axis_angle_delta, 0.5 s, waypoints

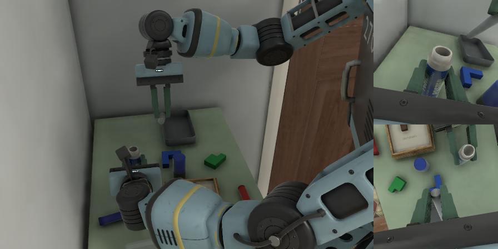R 493 -116 913, -13 33 -94, 94 35 -1, 16. L 544 -33 816, 36 -90 -25, -93 -38 0, 30. Base. Camera 261 620 1405, 19 -80 -57, -98 -22 -1

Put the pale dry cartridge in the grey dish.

right position: -3.2 -5.0 -5.1; rotation: -0.83 -0.41 0.37 33.5; gripper: 0.0
left position: 0.0 0.0 0.0; rotation: 0.46 0.81 -0.37 0.2; gripper: 0.0
base: 0.0 0.0 0.0
